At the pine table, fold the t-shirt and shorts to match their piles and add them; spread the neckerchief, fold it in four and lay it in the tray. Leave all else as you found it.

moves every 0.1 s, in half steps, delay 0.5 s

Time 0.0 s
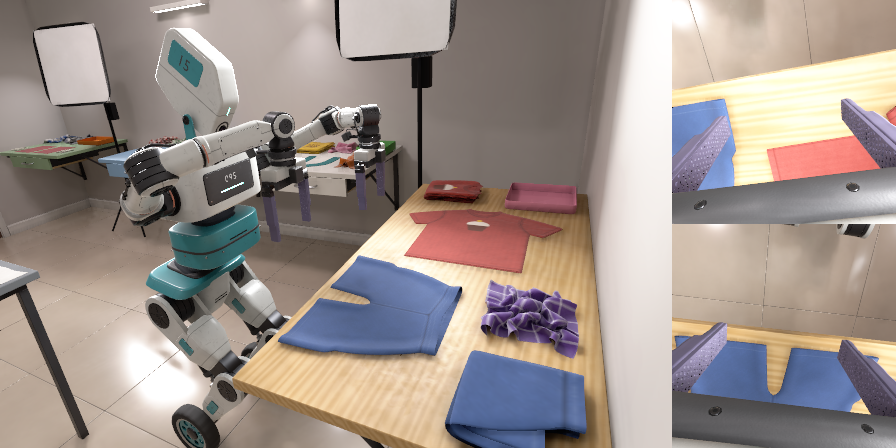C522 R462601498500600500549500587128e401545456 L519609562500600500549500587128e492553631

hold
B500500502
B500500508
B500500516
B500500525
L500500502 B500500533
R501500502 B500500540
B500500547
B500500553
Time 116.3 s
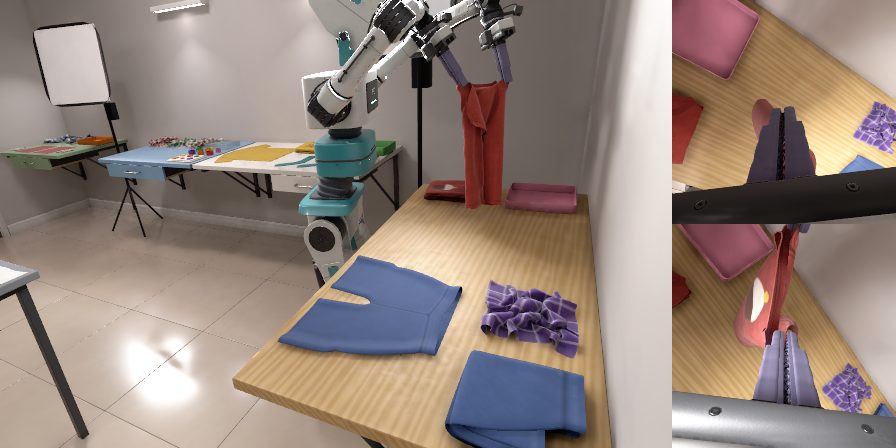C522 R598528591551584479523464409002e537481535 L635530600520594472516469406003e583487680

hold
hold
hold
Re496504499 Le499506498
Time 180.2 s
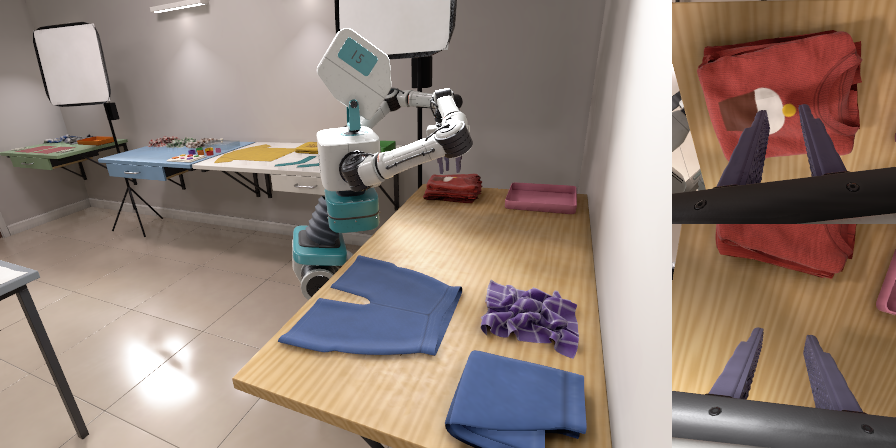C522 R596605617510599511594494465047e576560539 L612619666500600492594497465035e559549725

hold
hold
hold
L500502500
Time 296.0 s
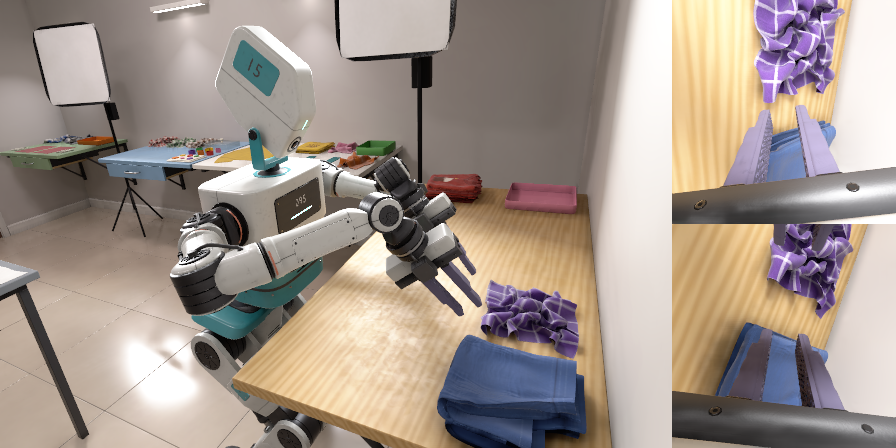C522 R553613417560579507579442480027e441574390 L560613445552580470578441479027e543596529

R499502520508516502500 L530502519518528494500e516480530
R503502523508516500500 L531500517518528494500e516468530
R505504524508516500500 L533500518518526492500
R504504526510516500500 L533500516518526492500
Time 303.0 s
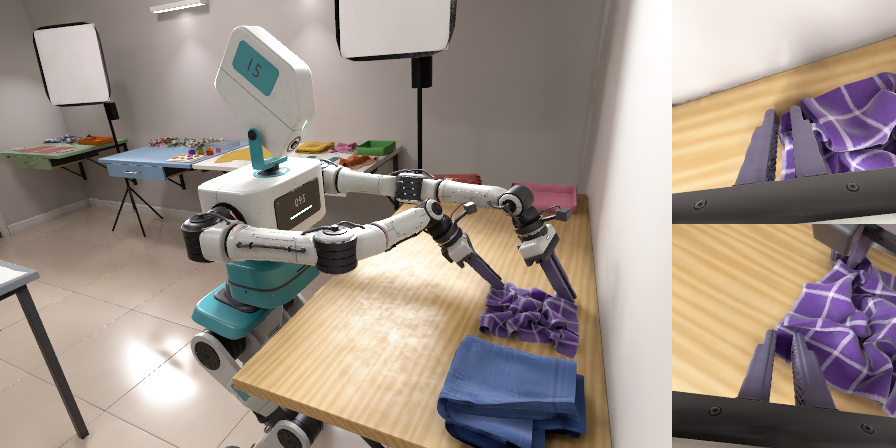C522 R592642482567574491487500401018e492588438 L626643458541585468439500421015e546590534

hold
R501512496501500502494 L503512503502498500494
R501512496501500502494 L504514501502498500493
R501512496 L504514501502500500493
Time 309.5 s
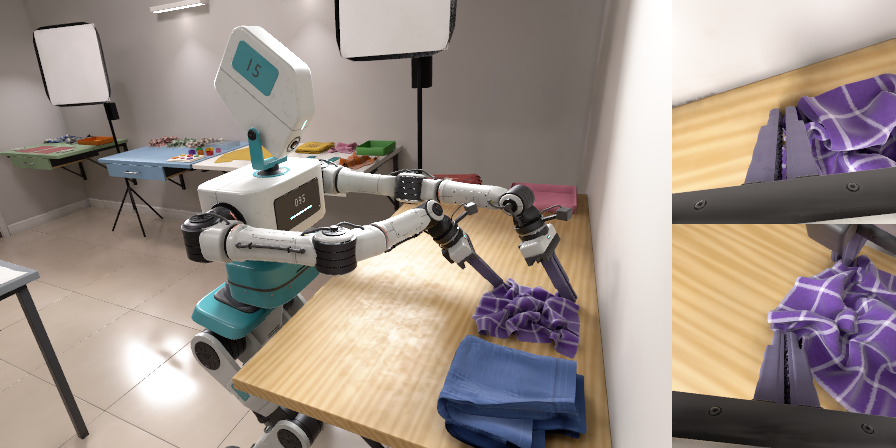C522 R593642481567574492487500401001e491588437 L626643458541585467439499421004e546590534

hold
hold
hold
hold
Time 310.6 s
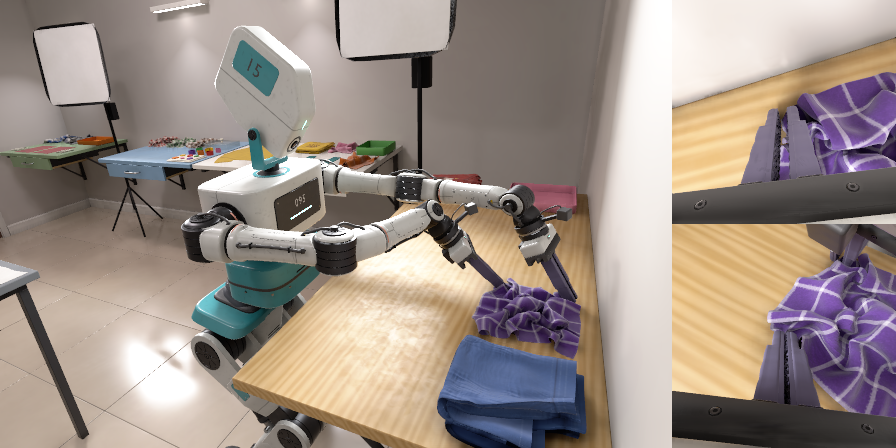C522 R593642481567574492487500401001e491588437 L626643458541585468439500421009e546590533

hold
hold
hold
hold
hold
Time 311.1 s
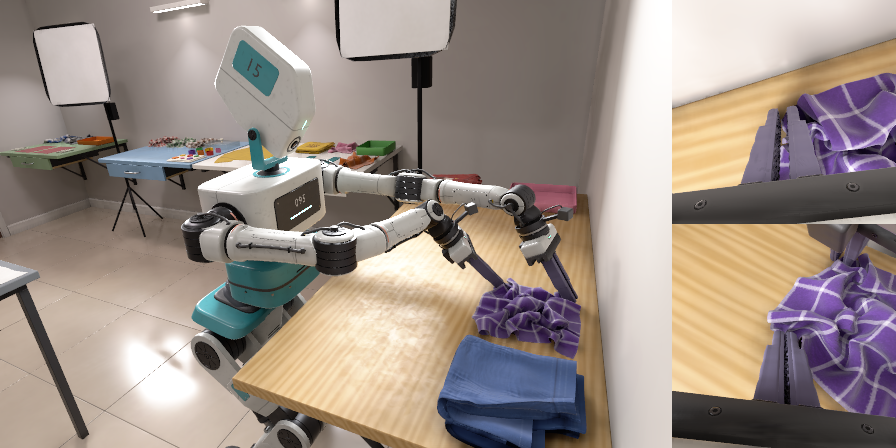C522 R593642481567574492487500401001e491588437 L626643458541585468439499421007e545590532

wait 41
R497498495 L501494502
R495482497 L501482502502498499500
R492456498498498501500 L502458500500498498500
R488438497498496501500 L499438498497498497500
R487436495495496503500 L500432498494494499500
R486438491493496503500 L500438500496492499500
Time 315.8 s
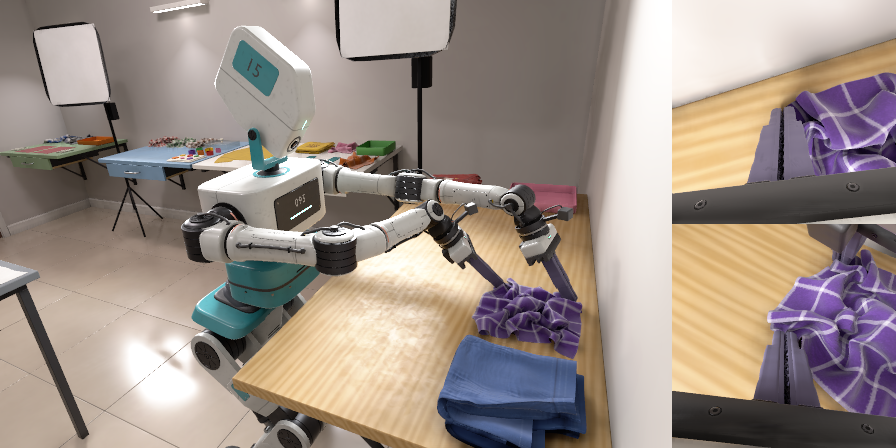C522 R592642481566574491487500401001e491588437 L626643459541586468439499421002e546589533

R481440485489492502500 L500438502492488500500
R478442481487488501500 L503442507487482501500
R479446477483484502500 L504446511485480505500
R477450474481482502500 L502448511482478506500
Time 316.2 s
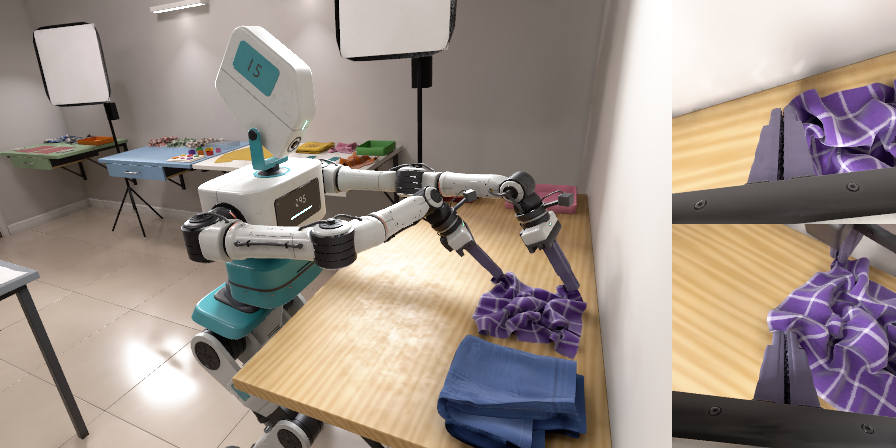C522 R591632480566575491489498401001e491584436 L627633459543584468441499419002e546586534

R476452472481484502500 L503452513482476506500
R478454472481484504500 L504456511482476506500
R480454471479482503500 L503456513484476507500
R481454469479482503500 L501454513484476509500
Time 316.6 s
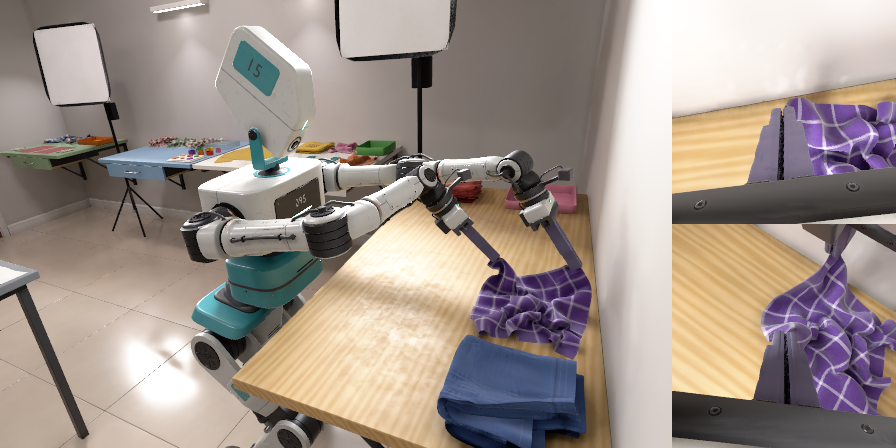C522 R586617476566575490498488401001e488574431 L627618460546582466452491413002e548579538

R481452467479482503500 L501450515482476508500
R485450466479480503500 L498450516484476509500
R488454462478480505500 L496454518484476509500
R490456463476480505500 L494454517484478509500
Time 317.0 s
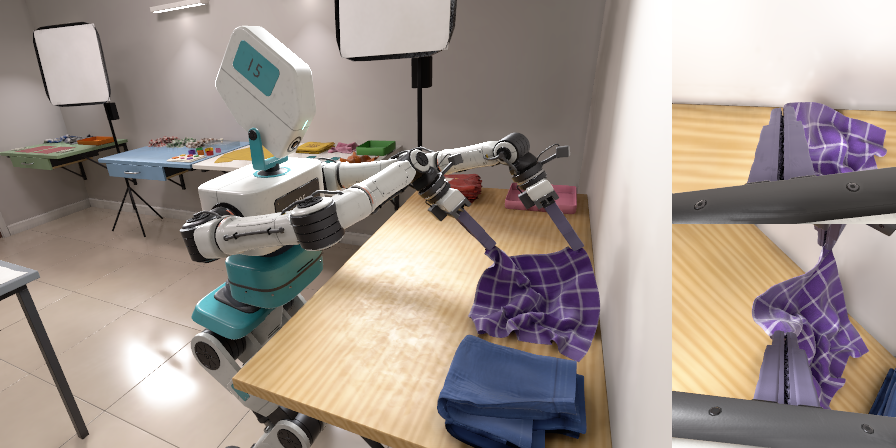C522 R581607470566574487512473405001e483567426 L628608463548580464470477408002e549576542

R494456464476480505500 L494458519484478509500
R494458464478480507500 L492458519484478509500
R496458462478480505500 L491460521484478509500
R498460463476482505500 L490458518484480509500
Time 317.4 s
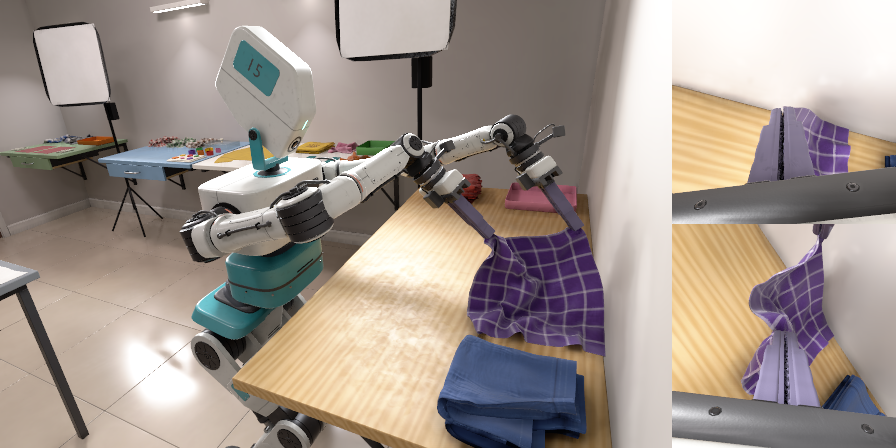C522 R577596462566574485527458413001e479561422 L627596466550578463489463408002e549572545

R500458463476482505500 L487458520484480509500
R502456466476480505500 L485456519484478509500
R504454466476480505500 L485456519484478509500
R506454466476482505500 L483454519482478508500
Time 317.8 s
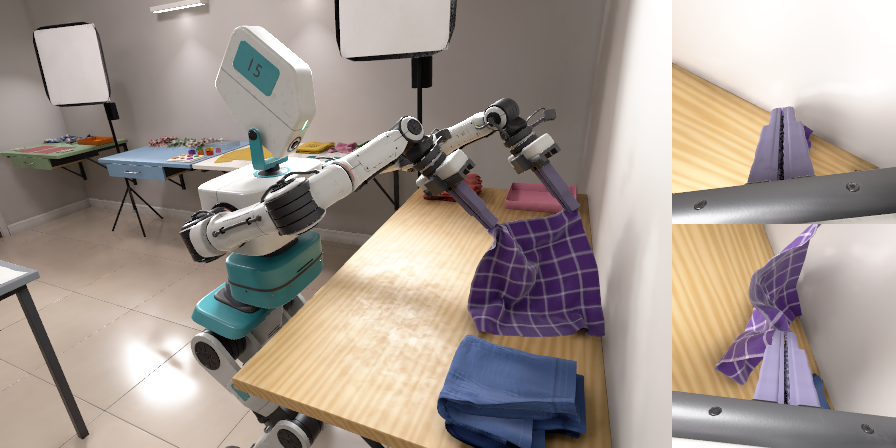C522 R576586454566573482541446427001e475556420 L626587470552576461507451413002e550569550

R510454467476482505500 L481454520482478508500
R514454466476482507500 L479454522482478508500
R516454465476482507500 L477454521482478508500
R520454466476482507500 L476454523484478509500
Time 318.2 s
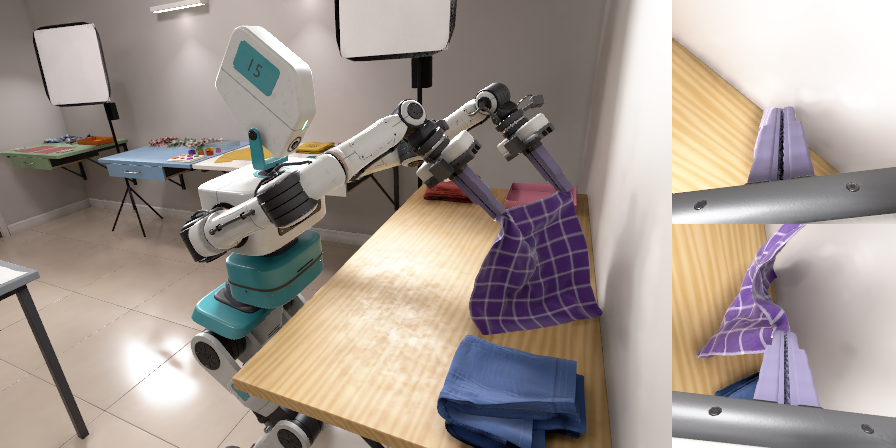C522 R576577446566572479553436445001e473552420 L622577475553575460524441423002e550566554

R519458470476484505500 L477458519484480507500
R518464473481486504500 L478464517487482505500
R515474481485490503500 L482474514489486504500
R511482486489494502500 L488484507493492503500
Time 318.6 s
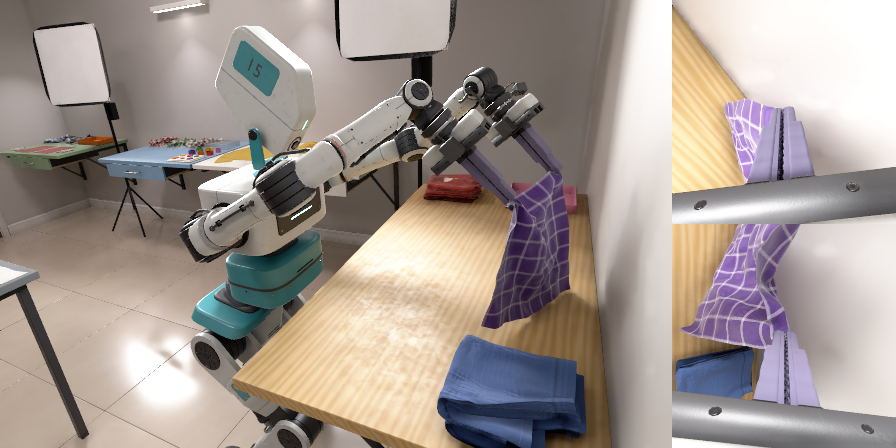C522 R579566438565572475563431465001e473548424 L618567479556572459540433438002e550563559

R506490493 L495492503497496503500
R500496498498498500500
R500500500 L500500500500500500500
hold
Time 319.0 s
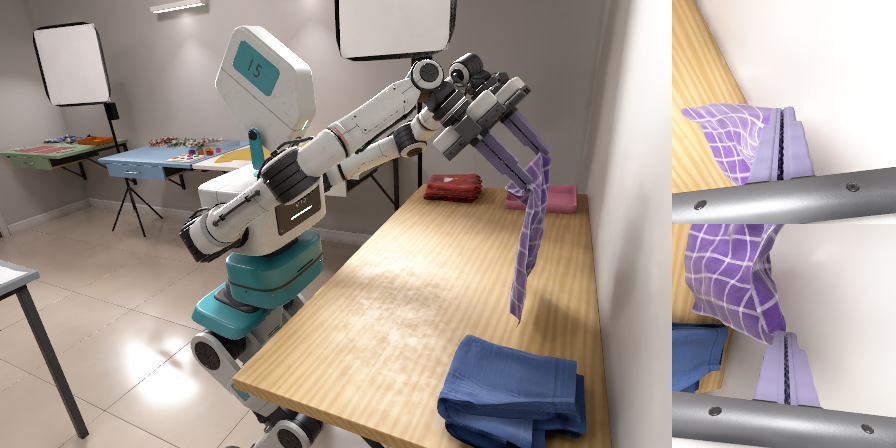C522 R583559432565571472569430482001e475545431 L613559483559570459551429451002e550561562

hold
hold
hold
hold
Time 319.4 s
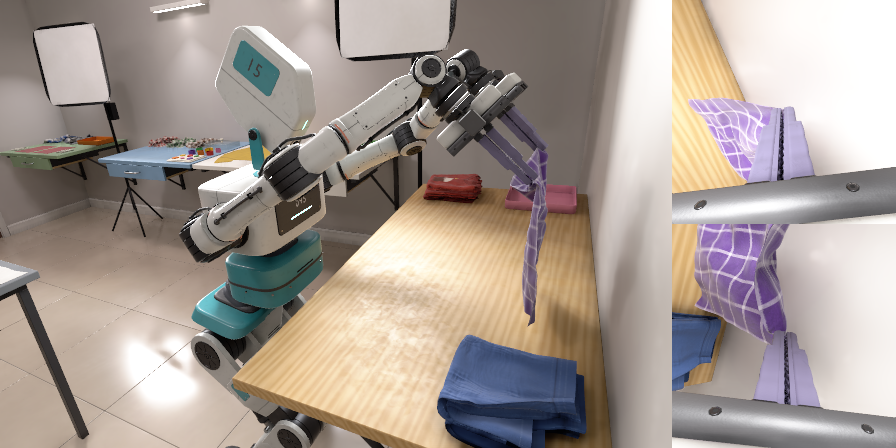C522 R583557431566570471569429486001e475545431 L612557484559570459553429453002e550560562

hold
hold
hold
hold
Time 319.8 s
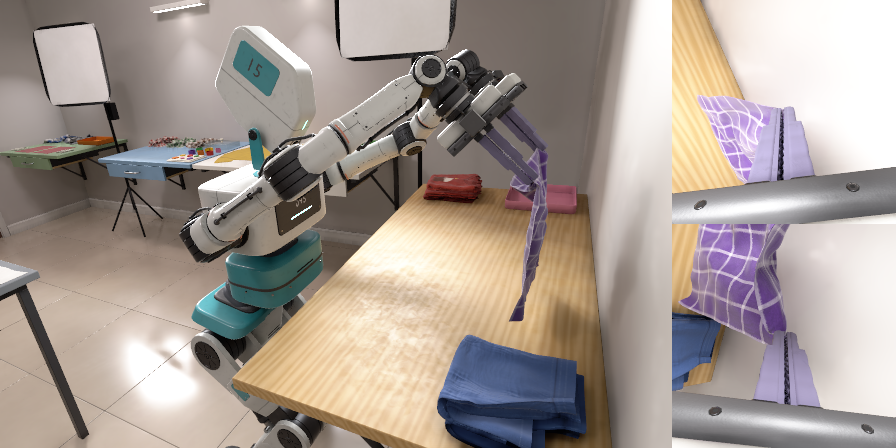C522 R583557431565570471569429485001e475545431 L612558484559570459553429453002e550560562

hold
hold
hold
hold
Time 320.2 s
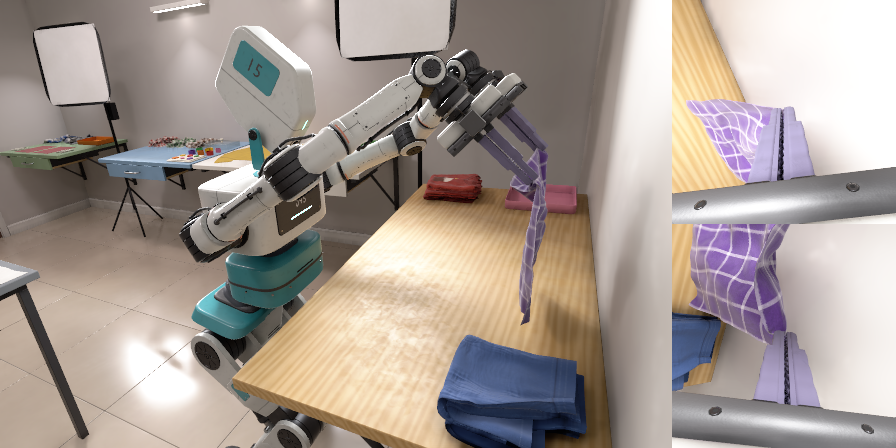C522 R583557431565570471569429485001e475545431 L612558484559570459553429453002e550560562

hold
hold
hold
hold
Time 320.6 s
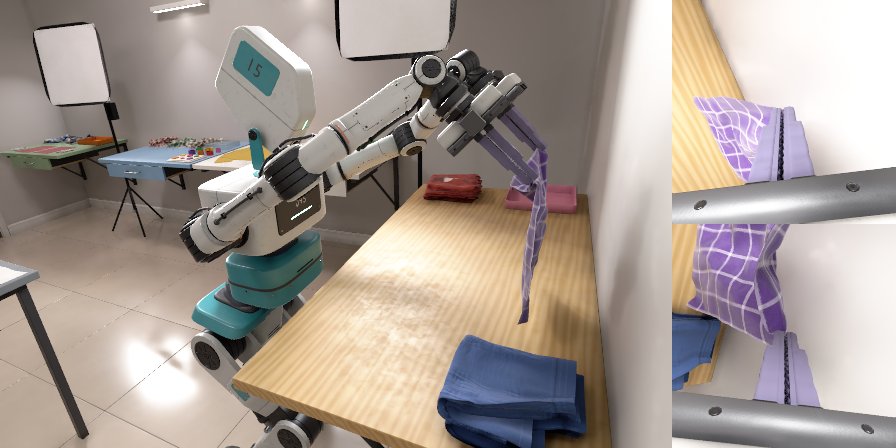C522 R583557431565570471569429485001e475545431 L612558484559570459553429453002e550560562

hold
hold
hold
hold
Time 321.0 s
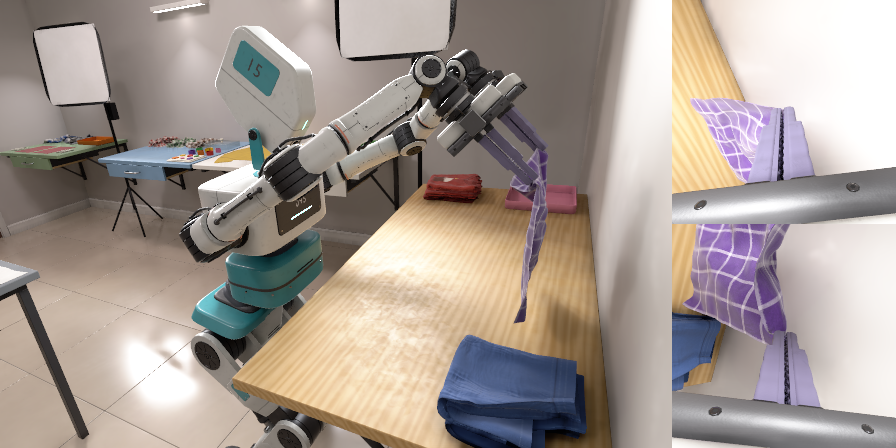C522 R583557431565570471569429485001e475545431 L612558484559570459553429453002e550560562

hold
hold
hold
hold
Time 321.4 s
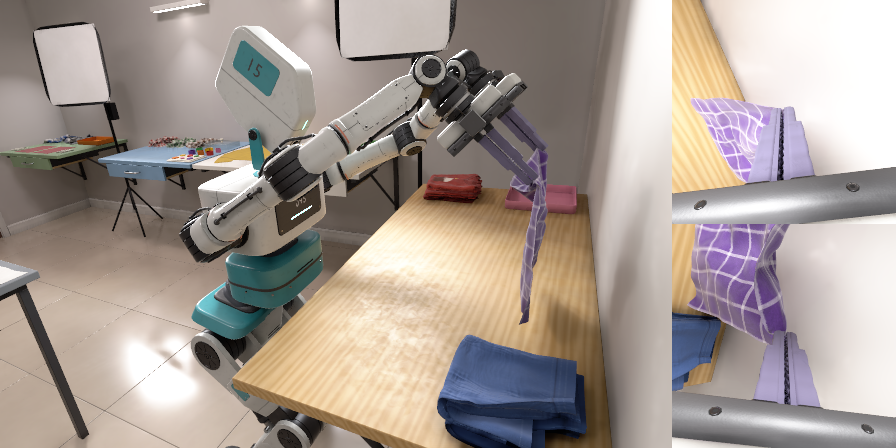C522 R583557431565570471569429485001e475545431 L612558484559570459553429453002e550560562

R509502490500502498500 L513500499498498500500
R515504479501504496500 L527504498494496499500
R524512469501506496500 L540512495494494499500
R527518463499506494500 L548516497494492499500
R526528467501508494500 L543526493495492497500
R523538472503510495500 L536536494497494497500
R519546482503510497500 L526544496498494500500
R509548488502508499500 L515550497500494500500
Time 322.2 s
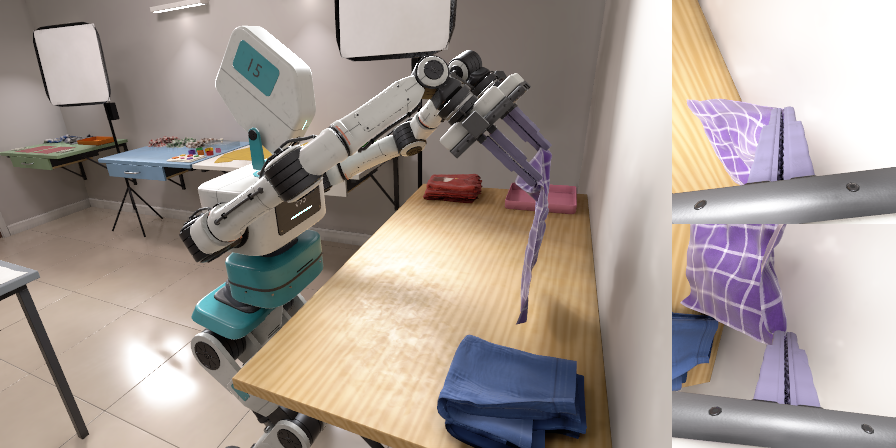C522 R586558428566569470568428483001e477546432 L616558484560569459553427456002e550561561

R494546501504506499500 L497548505
R479542512 L478544513500498502500
R465536517502504500500 L466536521
R461532520503504503500 L462530522
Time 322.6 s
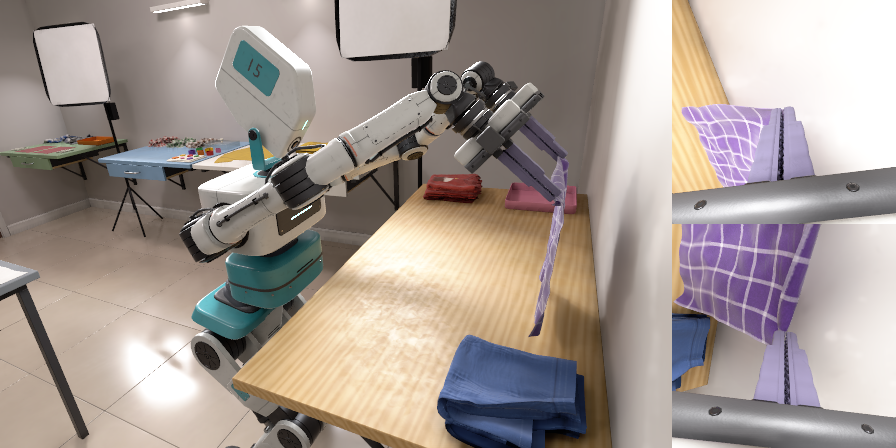C522 R591565422567567467564426478001e479551431 L625565482563567460555426461002e551565560

R460530522503502503500 L462530522501500502500
R460532522 L462532522501498504500
R461534520503500503500 L462534522
R463536520 L462536522501500504500
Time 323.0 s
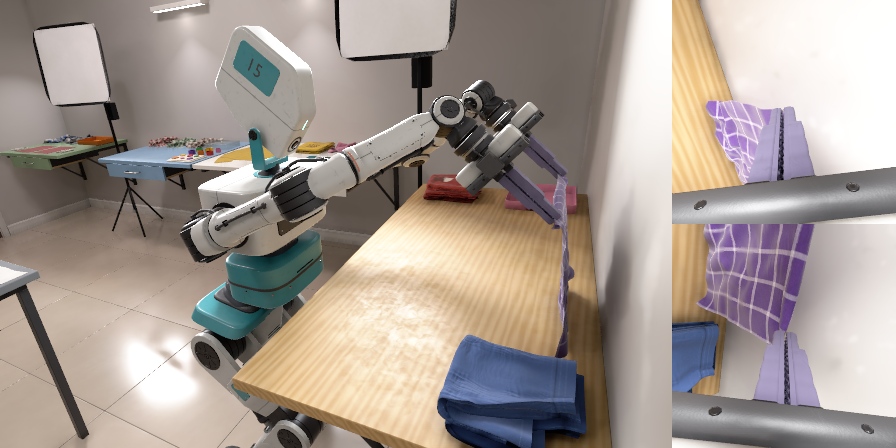C522 R590574422566567466562426474001e477553425 L624574483563567461556426463002e553571565

R464536521503502503500 L464536521
R463536520 L464534521501500504500
R463534520501500504500 L463536520503500505500
R463536520503500505500 L463534520503500505500
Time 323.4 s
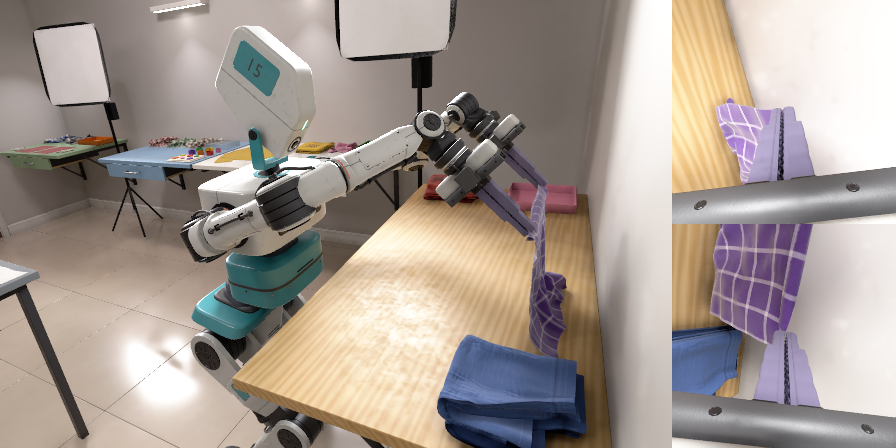C522 R580582428565568466562427472001e471555416 L615582489563568462557426463002e554578576

R463536520503500505500 L464536522501498504500
R463536520503500505500 L464536522501500504500
R463534520503502505500 L464536521503500505500
R464536521501502506500 L464534521503500505500
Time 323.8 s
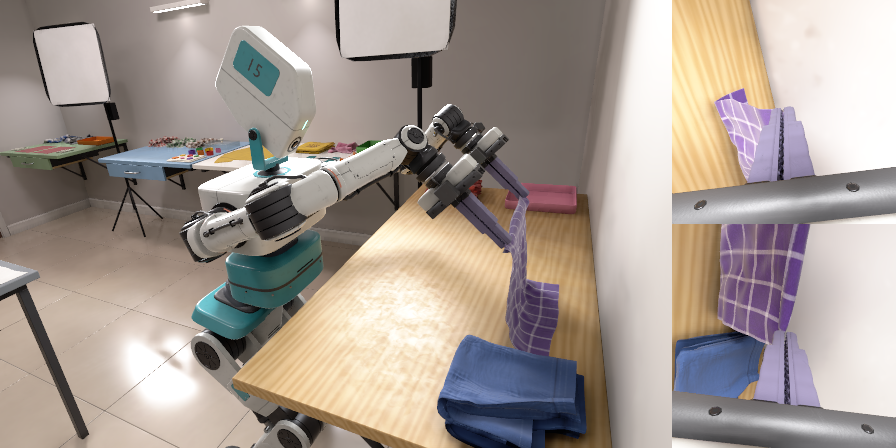C522 R573589432564569467562428470001e468556412 L607589493562569462558428463002e553581581

R463536520501500506500e493500494 L463536520503500507500
R463534520503500505500e493500494 L462536522503500507500
R463534520503500505500 L462536522505500505500
R462536522503500507500 L463534520505498505500
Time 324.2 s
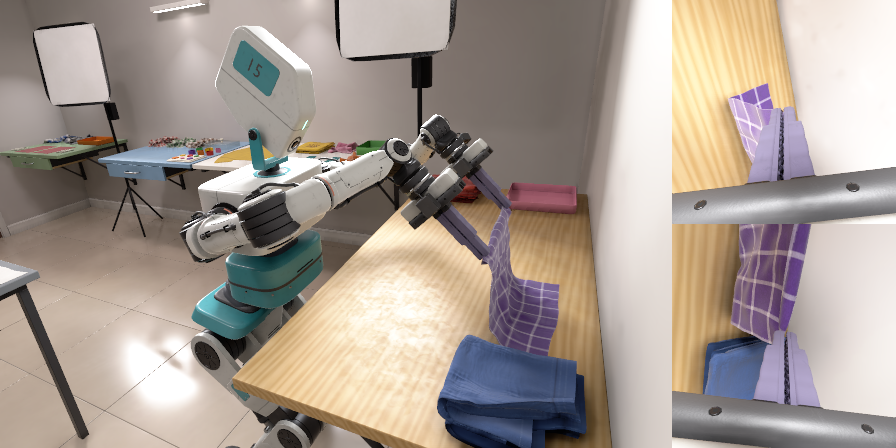C522 R563598437562572469565431469001e465558408 L598598498560571463561430462002e552586589

R463534520503502507500 L462536522503498507500
R463534520503502507500 L462536522503500507500
R462536522504500507500 L462534522505500505500
R460536522504500507500 L463534520505500505500
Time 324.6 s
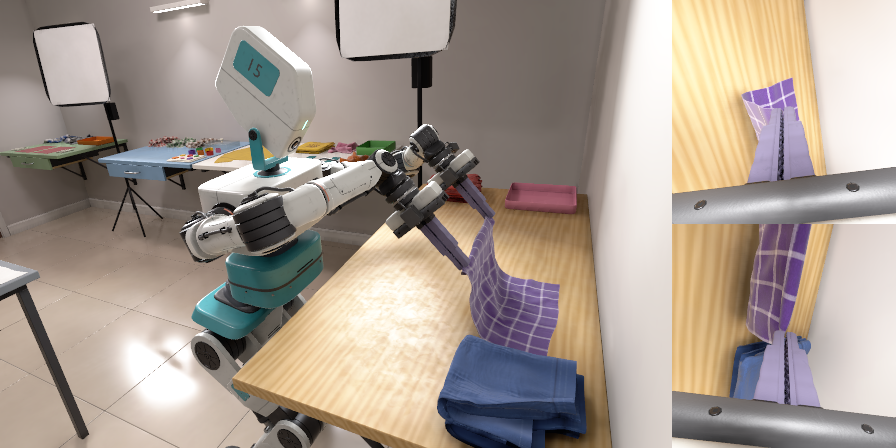C522 R555606441559574469567433467001e464559407 L590606503557574465563433461002e550589595

R460534522504502507500 L462536522504500507500
R462534522504502507500 L462536522504500509500
R462536522504500507500 L462534522504500509500
R460536522504500509500 L460534522506500510500
